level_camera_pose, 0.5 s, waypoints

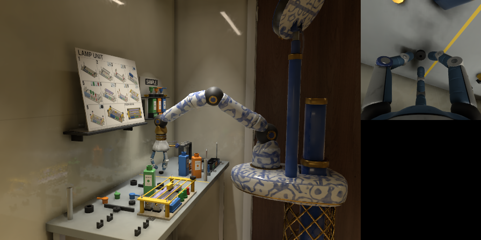R -104 388 1539, 0 100 0, -40 0 -92, 35, tips 0 -26 147, 22 13 147, -22 13 146. Base. Camera 430, 0 8 100, 100 0 0
R474597635500600500460500408035t500500500i500500500m500500500 B500500500

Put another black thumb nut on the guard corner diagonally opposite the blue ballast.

R474604635500600500460500408037i501500500m499501500
